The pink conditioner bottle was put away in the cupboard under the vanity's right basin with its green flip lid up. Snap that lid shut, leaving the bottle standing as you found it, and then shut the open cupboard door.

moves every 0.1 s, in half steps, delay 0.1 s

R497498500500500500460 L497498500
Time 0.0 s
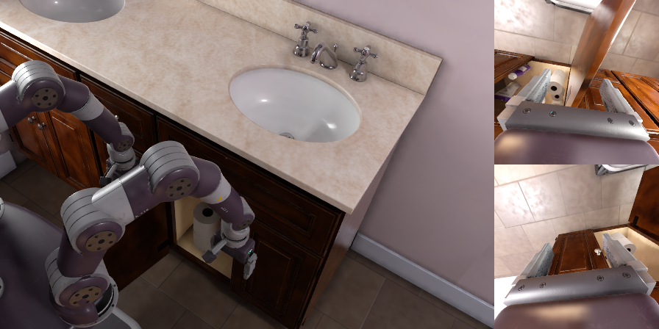C547 R512771406499600500417500555094e478655388 L432775468500600500416500555094e401659446

R493494510503502498460 L496484501502502499500
R484486526510504493460 L492460503505504496500
R472474547516508488460 L486430505510506493500
R464466563521510485460 L483406507513510491460
R458462575524510482477 L481394508515512489460
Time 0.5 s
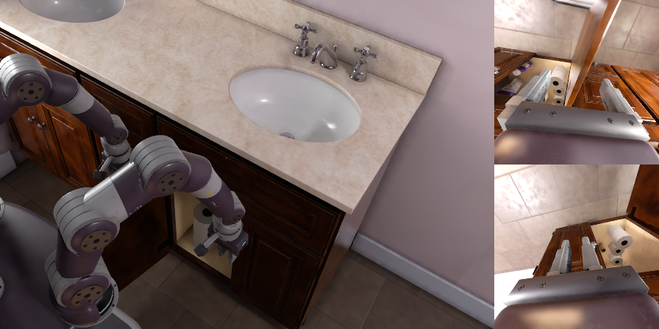C547 R508767414506600508419500559013e474653388 L430765469503600505418500558091e396653443

R457460578526512481500 L480390510516512488460
R461464570523512484500 L481402508513510491460
R470470554518508487500 L486422505510508493463
R476476545515506489500 L491438504508506494500
R476476545515506489500 L492440506507506493500
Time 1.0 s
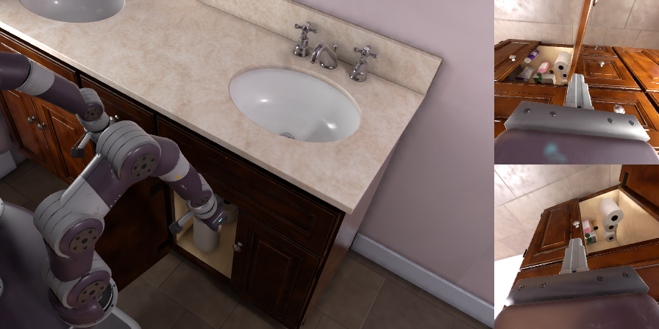C547 R499759430522594525425500566000e461646390 L426740471513598516424500565000e378638432

R469472557517508486500 L487426507509508491500
R460464568520510480500 L485404506512510489500
R455460574521514478500 L482390506513510488500
R455454577522512476500e468494513 L480384507513512488500e436470452
R455454577522512476500e469498508 L480384507512512486500e442474453
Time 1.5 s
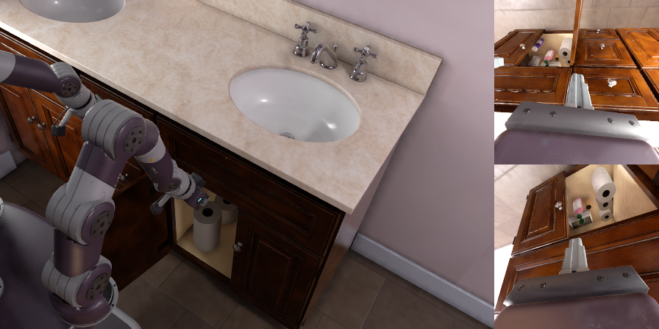C547 R489750449542583538432500573000e451641398 L422714473526593525431500572000e359630419

R456456576522512476500 L483388507512512486500
R457460573520512476500 L483388507512512486500
R461460570518510477500 L483384507512512486500
R470468554514508482500 L485388506511512485500
R477476536512506486500 L486394505511510485500
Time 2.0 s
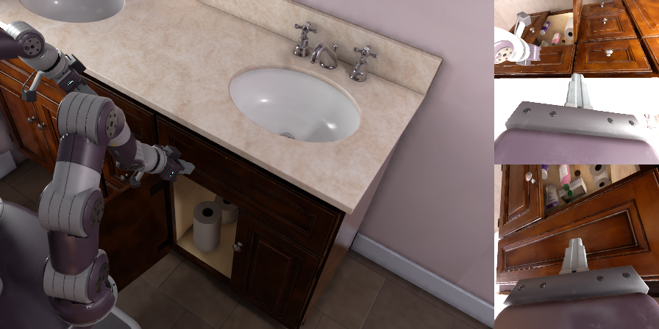C547 R480740466560566545440501580000e440642404 L418687475540586531438500579000e348628409

R487486519 L490412503509508489500
R495494506503500498500 L492438503507506493500
L497466502504504495500
L500488500
hold
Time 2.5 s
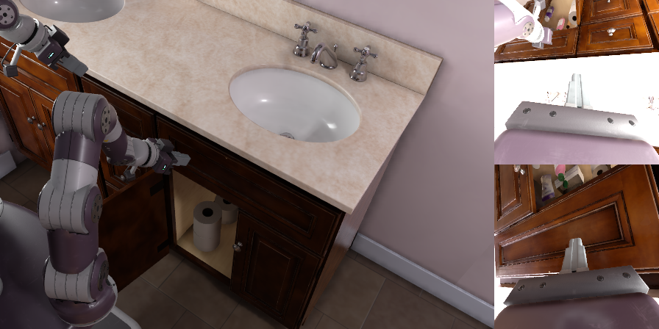C547 R478738470564561546441500581000e437644407 L416670476548581533443501582000e345629403

hold
L499498498
R500498500
hold
R500504500 L500504497
R499510498e500512500 L500510497e500510500
R500516497e499518498 L500516500e500520500
R500522497e500524497 L499522498e500528500
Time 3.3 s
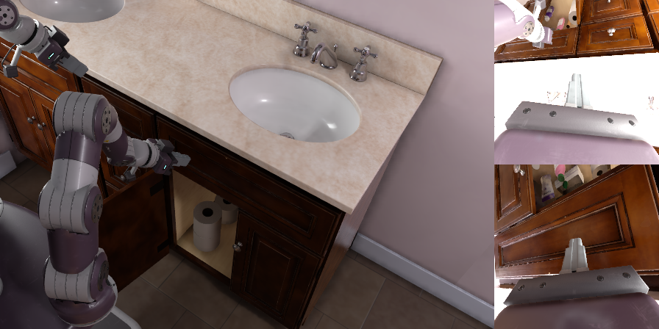C547 R478740470564561546441500581000e437646407 L416671476548581533443500582000e345631403

R500528500e500530500 L500528497e500532500
R500534500e500538500 L500536497e500538500
R500540500e500542500 L500540500e500542500
R499546498e500546503 L500546500e500542500
R499552498e500548507 L499552498e499542498
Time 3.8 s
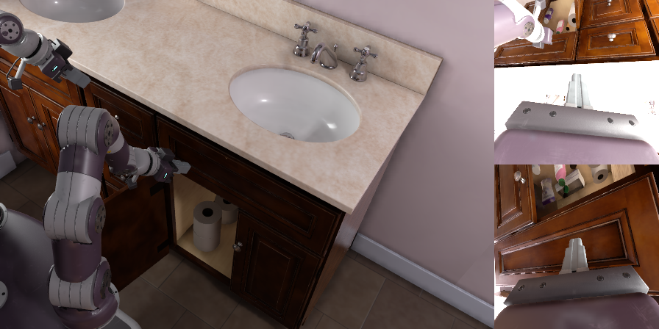C547 R478748470564561546441500581000e437653407 L416680476548581533443501582000e345639403

R500548497e501548504 L500550497e499542498
R502542499e500544500 L500542497e500542500
R500540500e500542500 L499540498e500542500
R499542498e500542500 L499540498e500542500
R499540498e500542500 L500540500e500542500
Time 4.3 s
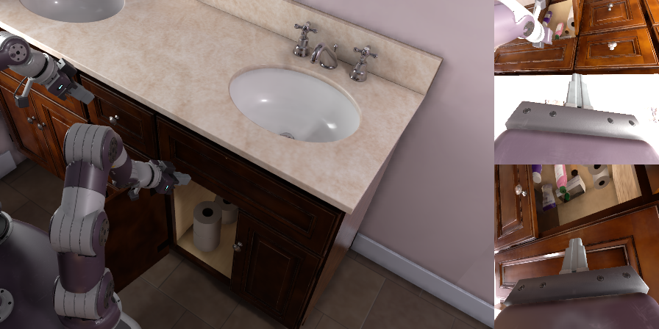C547 R478761470564561546441500581000e437666408 L416693476548581533443500582000e345650403

R500536500e499540498 L502538499e500542500
R500540500e500542500 L500538497e500542500
R500540497e500542500 L499538498e500542500
R500540497e500542500 L499540498e500542500
R500540500e500542500 L499540498e500542500
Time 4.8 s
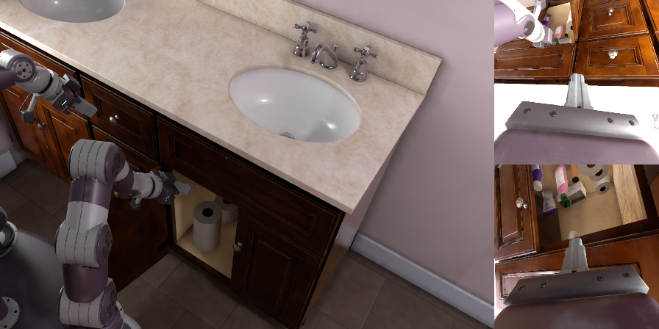C547 R478772470564561546441500581000e437677408 L416704476548581533443500582000e345661403

R500542500e501544502 L500542497e500542500
R499540498e500542500 L500542500e500542500
R499540498e499542498 L500540500e500542500
R500538500e499540498 L499538498e500542500
R500542500e501542502 L500542497e500542500
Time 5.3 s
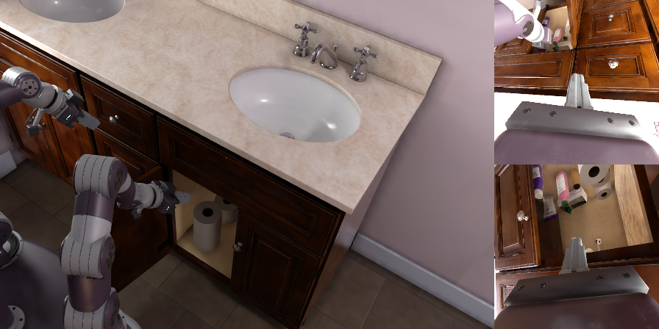C547 R478783470564561546441500581000e437688408 L416715476548581533443501582000e345672403

R500542497e501542502 L500542497e500542500
R500540497e500542500 L500540500e500542500
R500538500e499542498 L500538500e500542500
R500538500e499542498 L499538498e500542500
R499542498e500542500 L500542497e500542500
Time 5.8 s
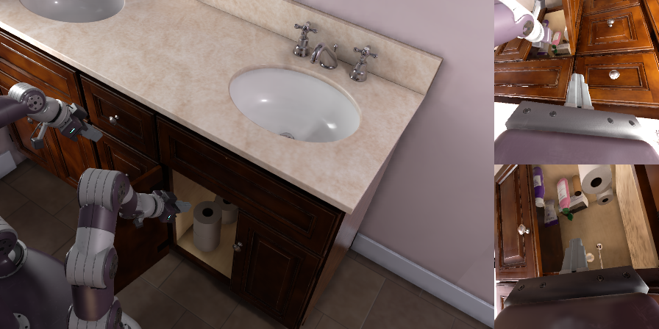C547 R478794470564561546441500581000e437699408 L416726476548581533443501582000e345684403

R499540498e500542500 L500542497e500542500
R500542500e500542500 L500542500e500542500
R500540500e500542500 L500538500e500542500
R502542499e500542500 L499540498e500542500
R500536500e499540498 L499538498e500542500
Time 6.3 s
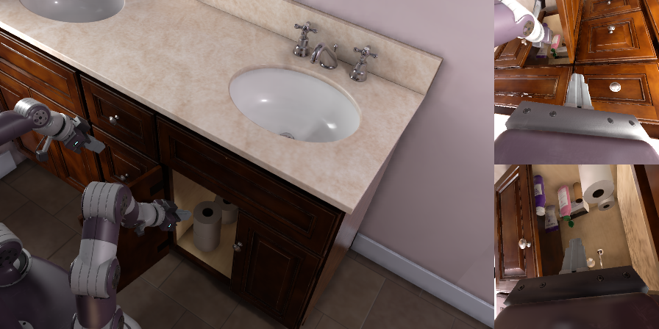C547 R478806470564561546441500581000e437711408 L416738476548581533443501582000e345695403

R500540500e500542500 L499542498e500542500
R499542498e500542500 L502542499e500542500
R500542497e500542500 L502540499e500542500
R500540500e500542500 L499540498e500542500
R500538500e500540500 L499538498e500542500
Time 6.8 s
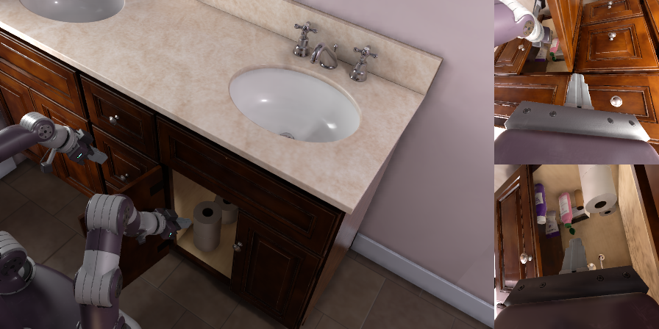C547 R478817470564561546441500581000e437722408 L416749476548581533443501582000e345706403

R500540500e500542500 L500540500e500542500
R499542498e500542500 L500542500e500542500
R499540498e499542498 L499540498e500542500
R500540500e500542500 L500540497e500542500
R500538500e500540500 L500538497e500542500
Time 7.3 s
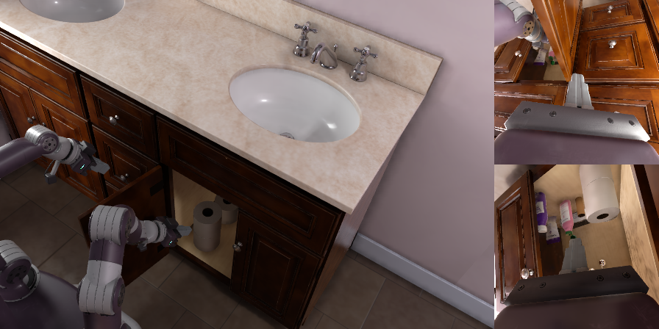C547 R478828470564561546441500581000e437733408 L416760476548581533443501582000e345718403

R502534499e499538496 L500534500e500542500
R500528497e499534491 L500528500e501540502
R500522500e500526493 L500522500e500530500
R500514500e499518498 L499514498e500518500
R500506500 L499508498e500508500
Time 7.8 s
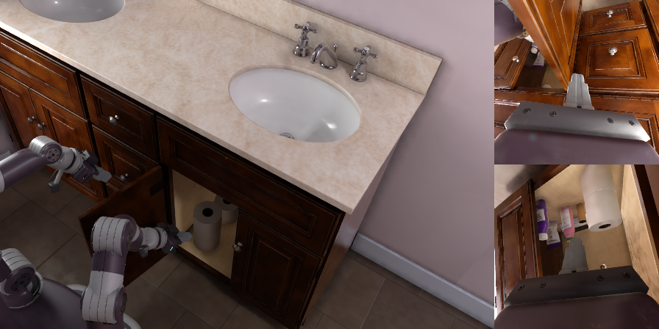C547 R478837470564562546441500581000e437743407 L416769476548581533443501582000e345728403

hold
hold
hold
R520504508503504500540
R542506521505508504540
R565508532506512505540
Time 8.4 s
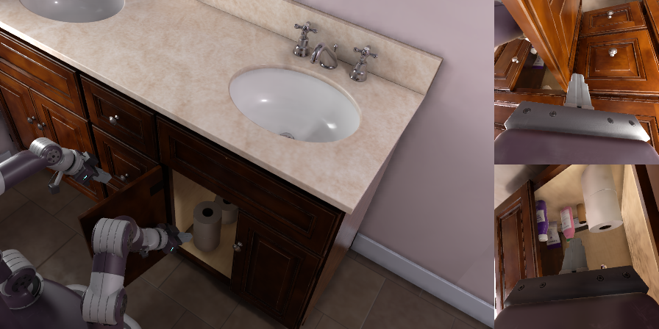C547 R479838470564561546442500582000e437744408 L416770476548581533443501582000e345729403

R580508539508516504540
R586508541511518505540
R588508543512516503525
R590508543512516503500
R590508543512518503500
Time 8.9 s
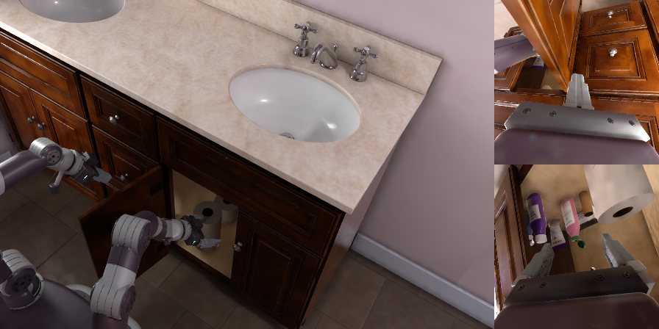C547 R500841481568561541454491588094e448751416 L416770476548581533443500582000e345729403

R588508543512518503500
R588508543511516502500
R589506544511516502500
R589506544511518502500
R586506541513516501500
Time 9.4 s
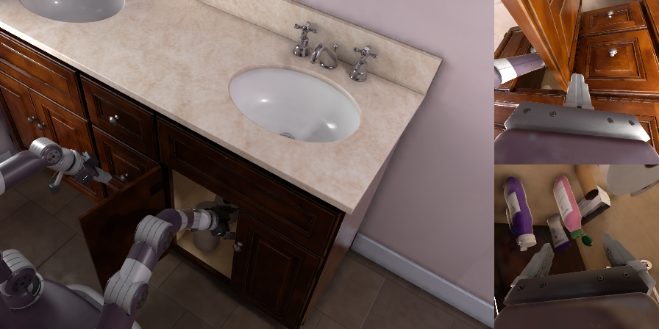C547 R523844492572560536469481593094e460764424 L416770476548581533443500582000e345729403

R580506539513514501500
R561504530510512500500
R542502521507508500500
R521498512
hold
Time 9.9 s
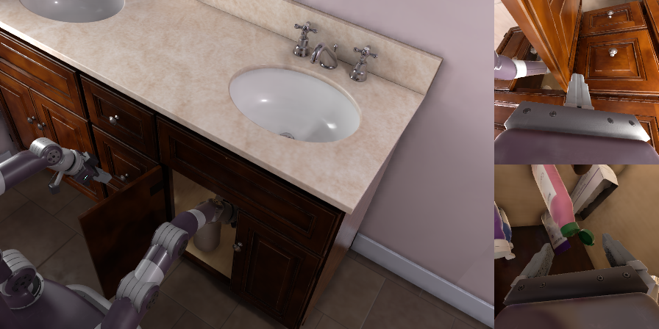C547 R542846501575558531482473594094e468780429 L416770476548581533443500582000e345729403

hold
R500498500
R503498500
R519504506498496497500
R535510514493492493500
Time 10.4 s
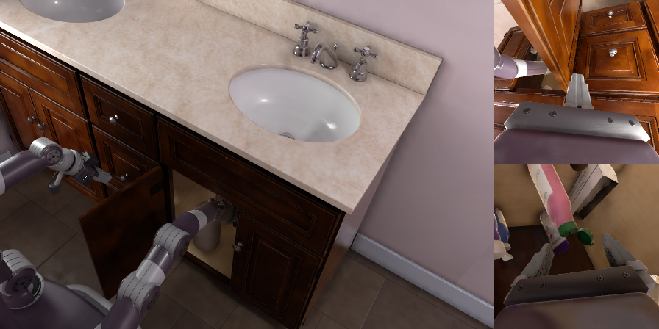C547 R543846502575557532482472594094e469781430 L416770476548581533443500582000e345729403

R548516519489488491500
R554516520489486491500
R546512509493488493500
R531502492495492494500
R514488485
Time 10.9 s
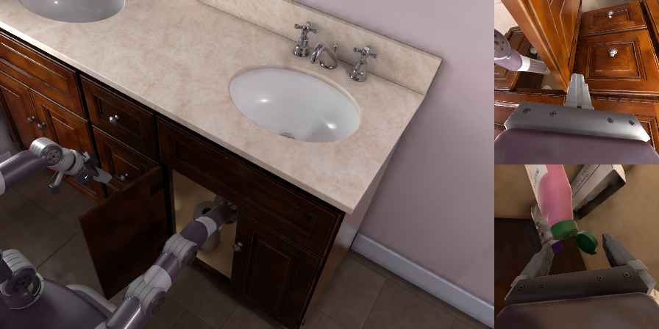C547 R554850505576556534471481594094e475796430 L416770476548581533443501582000e345729403

R500484480499500498500
R494482477497502500500
R491482477494502499500
R491482477493502497500
R491484477493502497500
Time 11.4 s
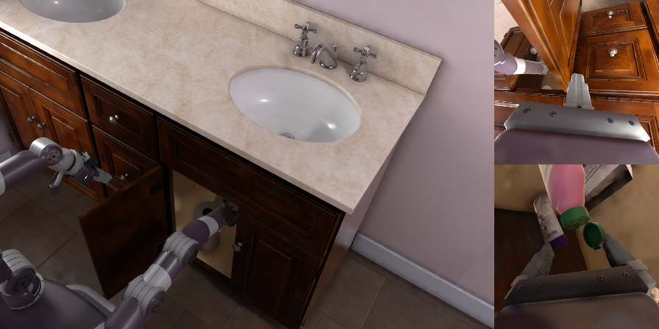C547 R555846500577555533470486594094e475786428 L416770476548581533443500582000e345729403

R490488475493504500500
R489490478493504500500
R493492487
hold
hold
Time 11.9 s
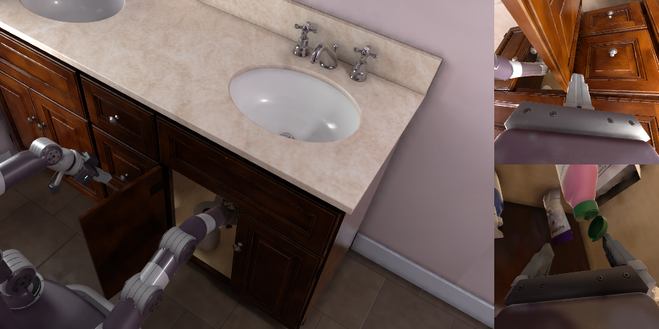C547 R553844495578556529472491595094e473781427 L416770476548581533443500582000e345729403

R497500490497500500500
R496502481494502499500
R496504478494502499500
R496506481494502499500
R497508482493502500500
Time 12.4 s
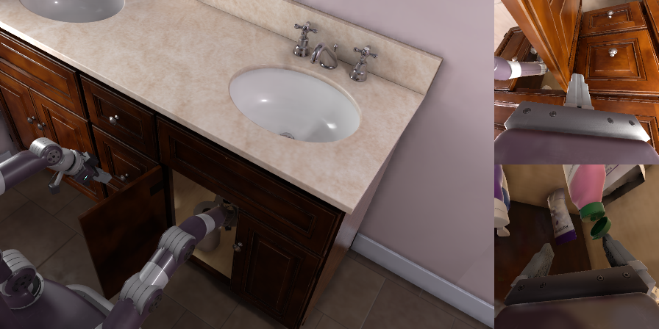C547 R552845492578556526473494596094e473779426 L416770476548581533443500582000e345729403

R498508487492502499500
R499510488494502499500
R499512488494502499500
R499514491
R499516496
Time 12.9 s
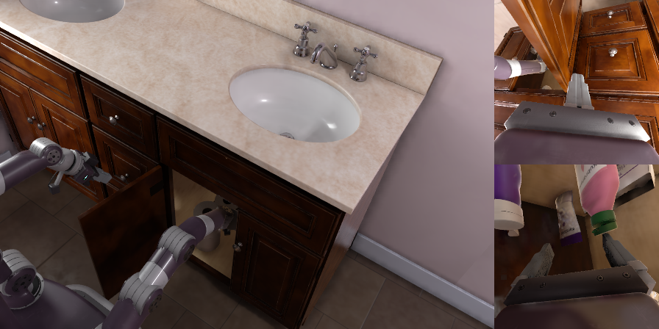C547 R552848489579557522474499597094e473780426 L416770476548581533443500582000e345729403

R498520497
R498526497
R499532496
R498536494
R497534492
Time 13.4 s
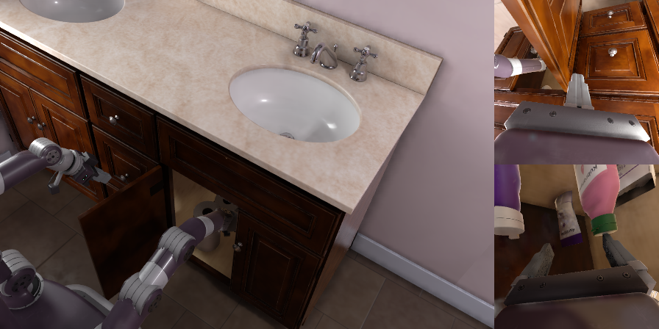C547 R552849489580556523474497597094e473781427 L416770476549581533443500582000e345729403

hold
R499534491
hold
R497530490
R497514490
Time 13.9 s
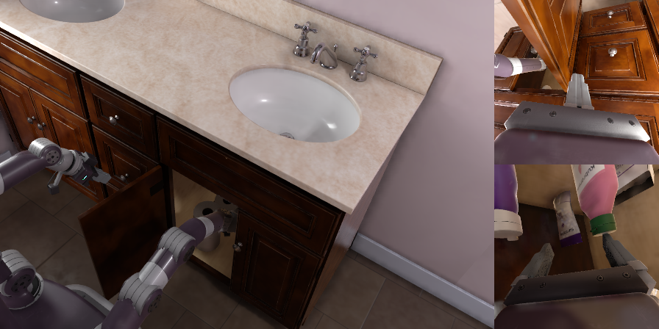C547 R552849490580555524474495597094e473782427 L416770476549581533443500582000e345729403

R499494491
R498474494
R492456496
R462458498
R429478497498498501500
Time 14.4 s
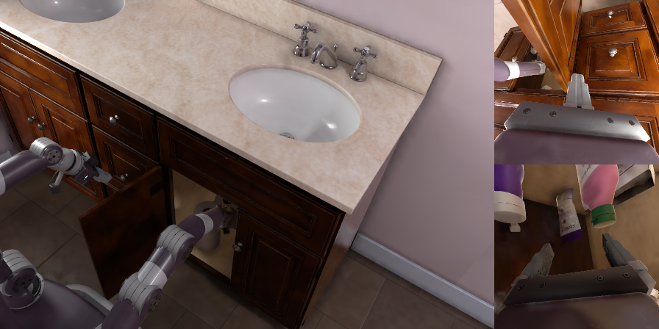C547 R550843488579557521474499597094e472777426 L416770476548581533443500582000e345729403

R407492498498498504500
R396496496498498504500
R394498493498498504500
R395498484498496504500
R399498472499494506500
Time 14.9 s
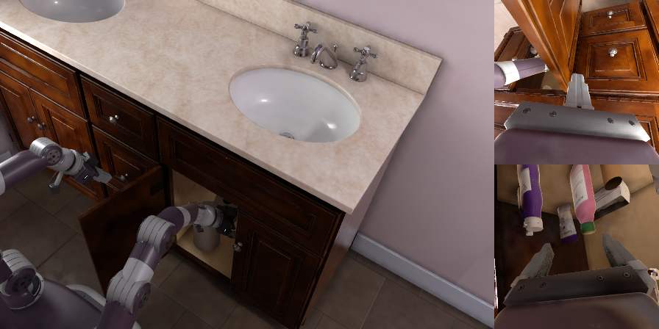C547 R525841487577559523472500596094e460765425 L416770476548581533443500582000e345729403

R404496459499492508500
R411496446497490510500
R420494434495490511500
R427494429495490511500
R435494431495490511500
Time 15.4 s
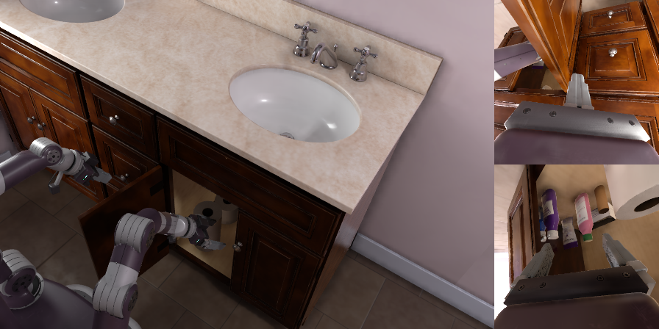C547 R499840472570566528463500593094e447749413 L416770476548581533443501582000e345729403

R453496445497492510500
R469498463497494507500
R483500480
hold
hold
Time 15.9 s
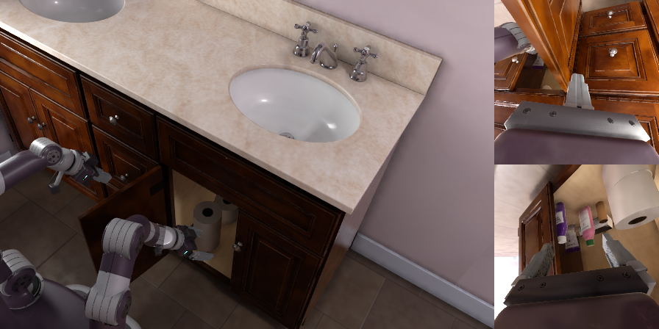C547 R492839463566569530458500591094e444744407 L416770476548581533443501582000e345729403

R500500500498500501500
hold
hold
R504496478500498503500 L502522499
R509496451499494506500 L505548496
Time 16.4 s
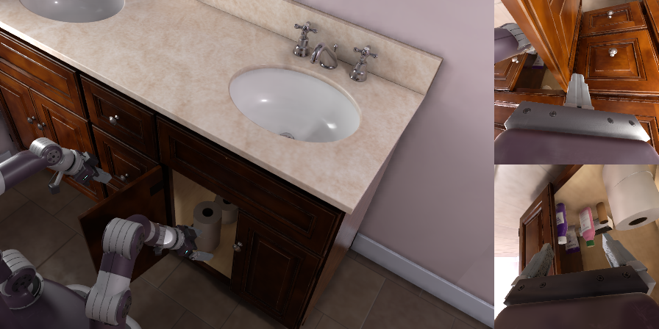C547 R492840463565570530458500591094e444744407 L416770476549581533443500582000e345729403

R516494427496490508500 L515562487
R520494412494488509500 L527558476503500500500
R533492405494488512500 L540538464
R545494406492488513500 L550514454500498500500
R556496410491488511500 L558500453
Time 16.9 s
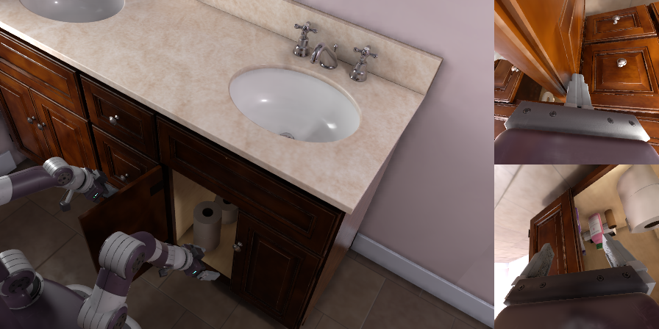C547 R499838440554577534448499585094e448736388 L425783469548581534442499582000e343729406

R562496416491486511500 L561500458498498501500
R564494422491486511500 L563498464500496500500
R562496428491490509500 L565498473
R549498442492492506500 L566498479499498498500
R534498458494494505500 L568500481499498498500
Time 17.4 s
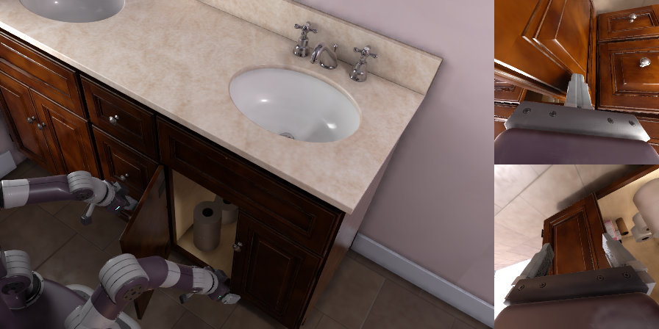C547 R513837422543583534439499579094e450737376 L440783461547581536440499580000e349728412

R519500479 L570500481500498497500
L572498483502498496500
L574498483504500492500
L576498482506500491500
L577498484506500491500
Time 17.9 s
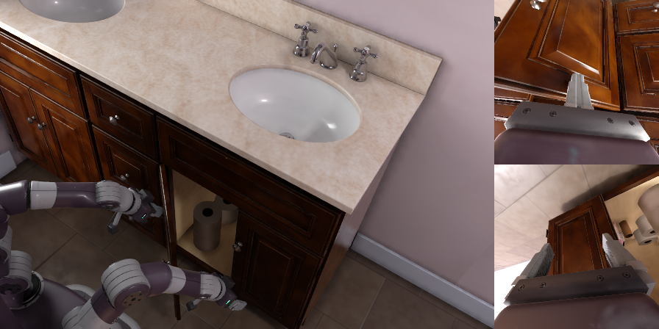C547 R516837418541585533437500578094e451738374 L460783456549579538439499579000e363729417

L578498488506500491500
L573498495506500491500
L567498501504500492500
L562496504505502494500
L556496506505502494500
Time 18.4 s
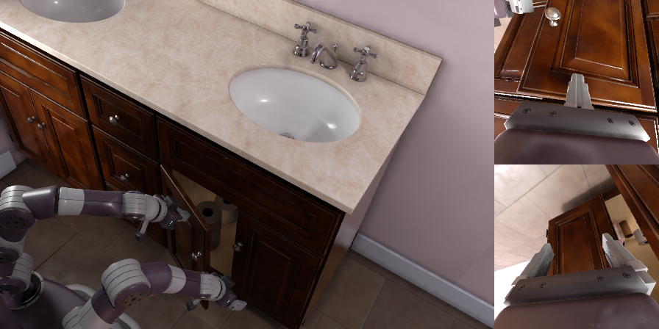C547 R516837419541585533438500578094e451738374 L481784454553574542439499579000e382733419

L550496508504500492500
L547498510503500493500
L541498512504500495500
L537498513504500495500
L531496512504500495500
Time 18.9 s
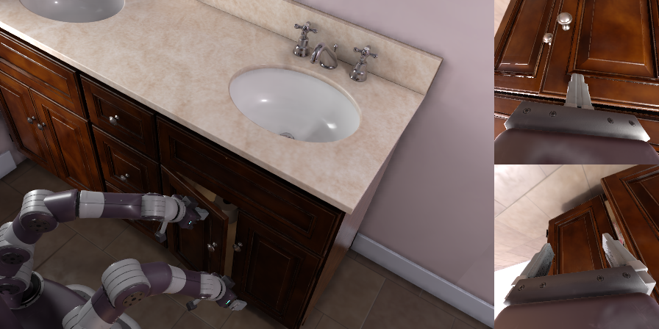C547 R517837418541585533438500578094e451738374 L492784457556570544439499579000e391737420

L528498512
L525498511502502496500
L523498511
L518496512502500496500
L517498510
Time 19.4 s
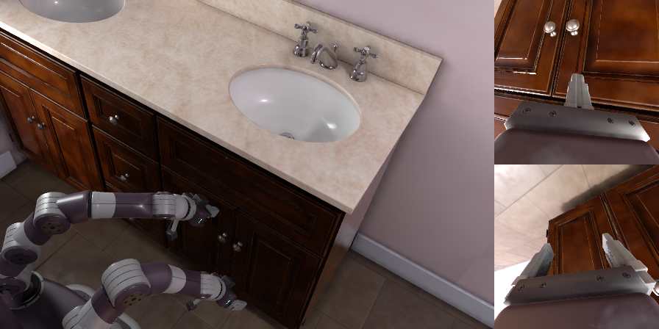C547 R517837419541585533438500578094e451738374 L500784460558568545439500579000e398741422

L509498506
L502496503502500499500
R497496500 L498496501
hold
hold
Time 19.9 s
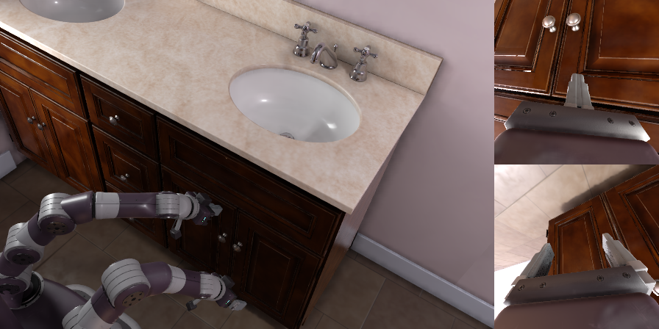C547 R516837418541585533438500578094e451738374 L502783461559567546439500579000e400743422

hold
hold
L497496500
hold
R500496500
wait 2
R497498500
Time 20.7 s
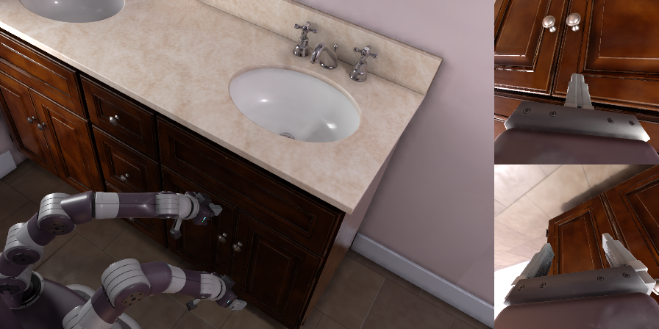C547 R516837418541585533438500578094e451738374 L502783461559567546439499579000e400743422

L489490491498500501540
L473478480496500505540
L455466468495500506540
L442456461493500507540
L444458459493500510540
L454468467494500509527
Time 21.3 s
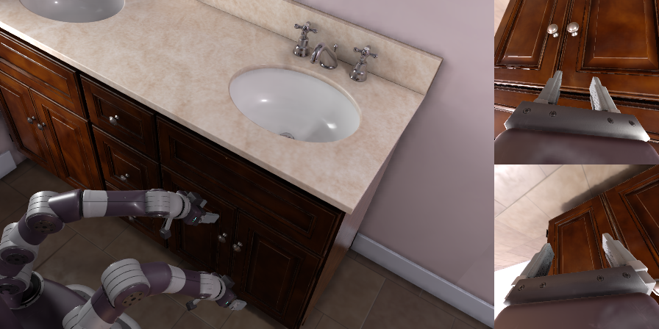C547 R516837418541585533438500578094e451738374 L494777455556571543439500579067e393738420

L470480479496500505500
L486488491497500502500
L496496498
hold
hold
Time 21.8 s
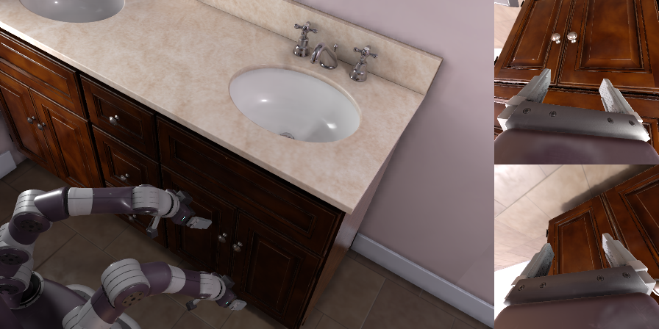C547 R516837418541585533438500578094e451738374 L487772450553574541439500579094e388735418

hold
hold
hold
hold
hold
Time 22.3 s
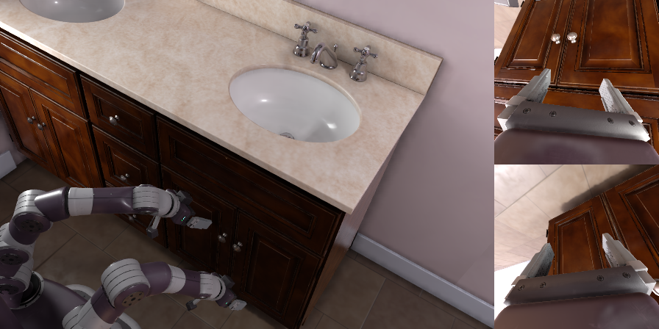C547 R516837418541585533438500578094e451738374 L487772450553574541439500579094e388735418

hold
hold
hold
hold
hold
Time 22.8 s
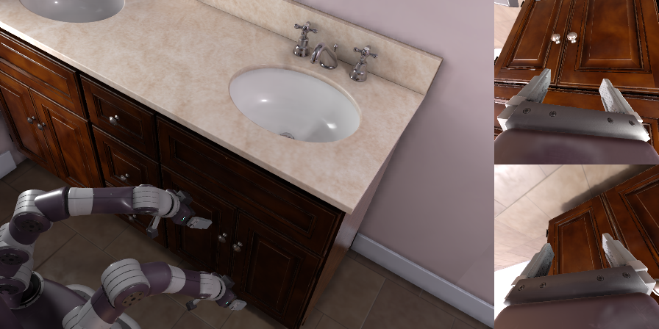C547 R516837418541585533438500578094e451738374 L487772450553574541439500579094e388735418

done
